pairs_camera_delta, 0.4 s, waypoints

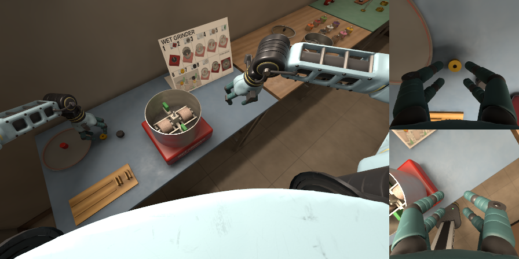R 158 -117 544, -6 20 98, 100 0 6, 34, tips 18 -25 131, 19 25 131, -19 25 131, -19 -25 131. L -463 15 702, 0 48 88, 79 -54 30, 37, tips 19 27 131, 19 -27 131, -19 -27 131, -19 26 131. Base. Camera 675, 0 -48 -88

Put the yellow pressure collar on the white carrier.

R: position x=+0 y=+0 z=+0 grip=+1 thumb thumb_x=+0 thumb_y=+0 thumb_z=+0 index index_x=+0 index_y=+0 index_z=+0 middle middle_x=+0 middle_y=+0 middle_z=+0 ring ring_x=+0 ring_y=+0 ring_z=+0 | L: position x=-1 y=+3 z=+5 rotation rx=+0.1 ry=-0.2 rz=+0.1 grip=+1 thumb thumb_x=+0 thumb_y=+0 thumb_z=+0 index index_x=+0 index_y=-1 index_z=+0 middle middle_x=+0 middle_y=+0 middle_z=+0 ring ring_x=+0 ring_y=+0 ring_z=+0 | base forward=+0 left=+0 turn_left=+0.0
